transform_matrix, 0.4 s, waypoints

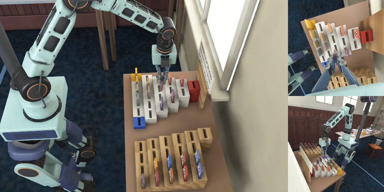R 525 148 182, -1 0 -100, 100 0 -1, 8. Base. Camera 383 -730 1153, 4 63 -78, 100 -7 0
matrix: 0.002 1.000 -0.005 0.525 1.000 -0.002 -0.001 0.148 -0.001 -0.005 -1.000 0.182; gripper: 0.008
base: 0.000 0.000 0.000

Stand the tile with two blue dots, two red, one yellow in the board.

matrix: 0.004 1.000 0.002 0.525 1.000 -0.004 -0.003 0.152 -0.003 0.002 -1.000 0.136; gripper: 0.000
